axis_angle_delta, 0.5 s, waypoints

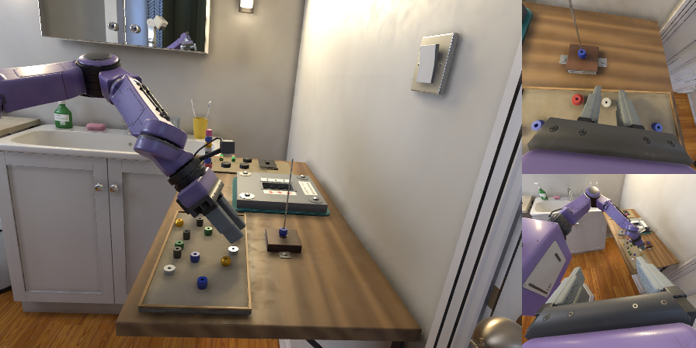R 366 -85 1277, -6 86 -50, 95 21 25, 94. L 615 374 920, 66 18 -73, 27 -96 1, 30. Camera 820 -150 1216, -29 91 -31, 94 33 9

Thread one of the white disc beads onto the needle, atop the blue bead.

right position: 0.0 0.0 0.0
left position: 0.1 0.0 -2.8; rotation: 0.89 0.46 0.01 0.7
